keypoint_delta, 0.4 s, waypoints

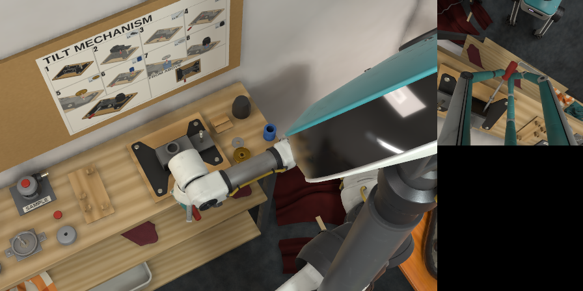R -79 1568 609, -2 100 4, -87 0 -49, 9, tips 0 -20 198, 3 5 198, -4 5 198. Base. Camera 1610, 0 89 46, 100 0 0

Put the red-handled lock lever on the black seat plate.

R481499534513501507487501493t500524492i474482485m525484486 B500500500
